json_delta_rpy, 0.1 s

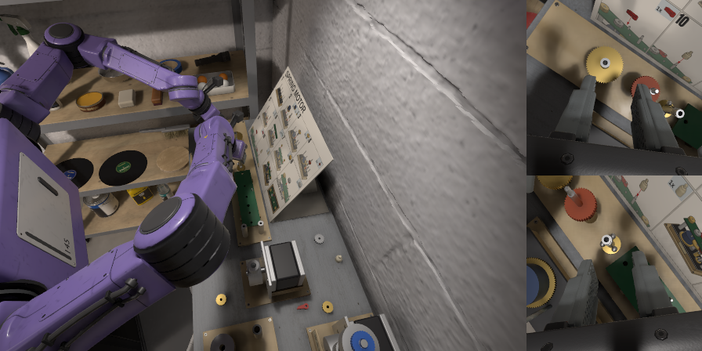R 554 102 117, 34 34 -88, 70 -71 0, 36. L 576 236 134, 48 6 -87, 11 -99 0, 37. Base. Camera 374 -417 721, 29 54 -79, 87 -49 -2

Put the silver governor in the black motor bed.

{"right": {"position": {"x": 5.8, "y": 7.7, "z": -6.0}, "rotation": {"roll": -0.1, "pitch": 0.2, "yaw": 0.3}}, "left": {"position": {"x": 8.8, "y": 3.2, "z": -6.6}, "rotation": {"roll": -0.4, "pitch": -0.4, "yaw": -2.8}}}
